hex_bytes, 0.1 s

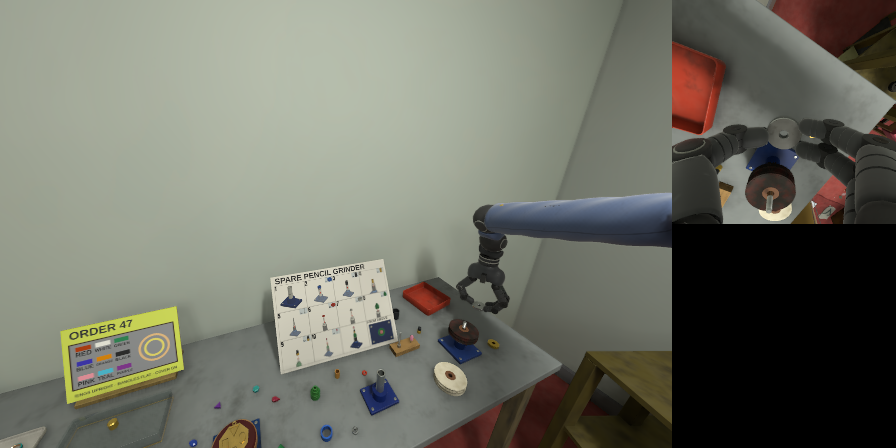R 532 587 692, 2 100 -3, 74 -4 -67, 32, tips 0 -29 159, 15 26 160, -15 25 160. Base. Camera 700, 0 35 94, 100 0 0

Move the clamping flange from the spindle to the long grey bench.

8478028F57FF7FE7AEE2E800800800800800800800800800800800800
